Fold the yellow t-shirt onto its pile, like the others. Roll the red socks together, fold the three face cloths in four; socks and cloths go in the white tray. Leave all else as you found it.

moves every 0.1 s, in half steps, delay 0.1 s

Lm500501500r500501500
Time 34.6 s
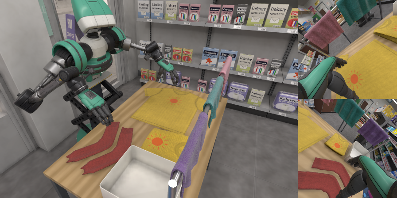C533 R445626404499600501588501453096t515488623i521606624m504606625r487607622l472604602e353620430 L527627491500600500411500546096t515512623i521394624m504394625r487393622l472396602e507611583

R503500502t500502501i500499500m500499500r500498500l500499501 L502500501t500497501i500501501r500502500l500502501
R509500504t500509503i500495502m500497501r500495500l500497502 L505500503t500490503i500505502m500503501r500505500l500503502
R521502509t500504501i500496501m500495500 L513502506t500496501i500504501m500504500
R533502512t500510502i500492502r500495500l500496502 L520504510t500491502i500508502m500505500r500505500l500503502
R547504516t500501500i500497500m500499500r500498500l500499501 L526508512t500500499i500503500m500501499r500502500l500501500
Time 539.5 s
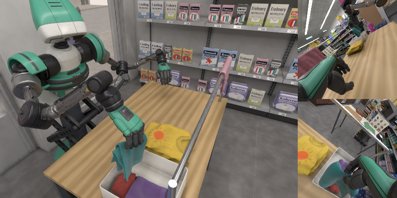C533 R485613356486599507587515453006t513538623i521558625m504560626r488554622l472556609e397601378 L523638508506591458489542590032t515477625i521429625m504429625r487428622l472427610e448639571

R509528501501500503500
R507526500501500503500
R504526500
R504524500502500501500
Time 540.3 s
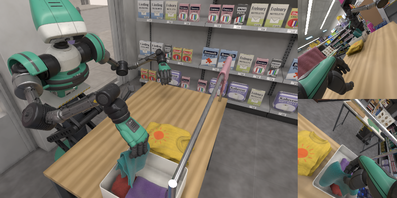C533 R487624356483598509587519454006t513538623i521558625m504560626r488554622l472556609e398605380 L523638508506591458489542590032t515477625i521429625m504429625r487428622l472427610e448639571

R510516495
R514512493499500497500
R517510492
R518510490498500496500
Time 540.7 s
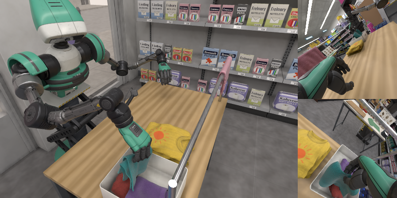C533 R490627355483598509587519454006t513538623i521558625m504560626r488554622l472556609e400605381 L523638508506591458489542590032t515477625i521429625m504429625r487428622l472427610e448639571

R521510490
R522510488498500496500
R522510488498500496500
R522512488498502496500
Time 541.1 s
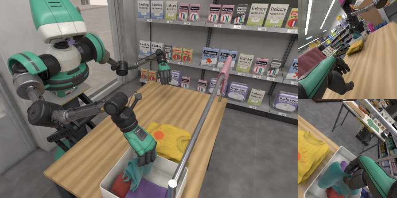C533 R494630353485599507587516454006t513538623i521558625m504560626r488554622l472556609e402604383 L523638508506591458489542590032t515477625i521429625m504429625r487428622l472427610e448639571

R522514488497500493500
R524516489497500493500
R523518486495500492500
R525518487495500492500
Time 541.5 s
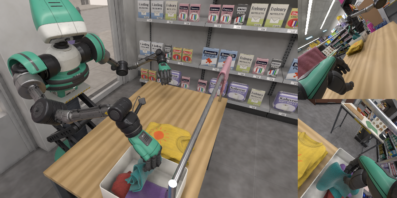C533 R499633350489599506588513453006t513538623i521558625m504560626r488554622l472556609e405603385 L523638508506591458489542590032t515477625i521429625m504429625r487428622l472427610e448639571

R523518486494500491500
R522516488495500492500m500496498
R518514490495502492500
R514510493497502493500
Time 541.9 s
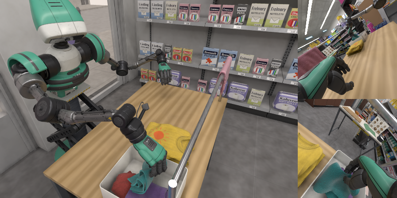C533 R504637347494600503588507453006t513538623i521558625m504560626r488554622l472556609e407603387 L523638508506591458489542590032t515477625i521429625m504429625r487428622l472427610e448639571

R508508495
R504502498499500497500
hold
hold
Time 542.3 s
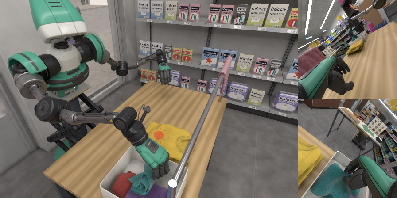C533 R505638347497600502588504453005t513538623i521558625m504560625r488554622l472556609e408603387 L523638508506591458489542590032t515477625i521429625m504429625r487428622l472427610e448639571

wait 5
R503502499498500499500
R505504496
R509510494498500496500
R512512493497500493500
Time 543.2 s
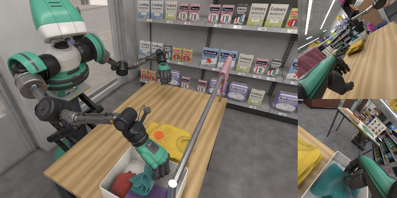C533 R506639346497600501588503453005t513538623i521558625m504560625r488554622l472556609e408603388 L523638508506591458489542590032t515477625i521429625m504429625r487428622l472427610e448639571

R514516493495500492500
R515516491495500490500
R513518491495500490500
R510518492495500492500
